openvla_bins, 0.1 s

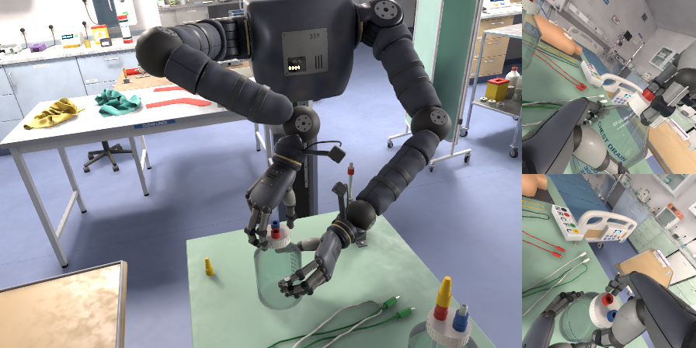R 30 118 778, 9 87 49, -72 39 -57, 68, tips 15 5 124, 24 88 125, 7 88 125, -10 40 62, -22 41 55. L 46 197 818, -94 32 12, -5 -48 88, 95, tips 15 11 123, 21 -98 126, 4 -98 125, -13 -96 122, -27 -92 108. Base. Camera 652, -8 -87 -48

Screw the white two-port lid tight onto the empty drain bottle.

128 128 128 125 92 108 180 128 128 128 127 128 128 128 128 128 128 128 128 128 128 128 128 128 128 128 128 128 211 128 128 128 128 128 128 128 128 128 128 128 128 128 128 128 128 128 128
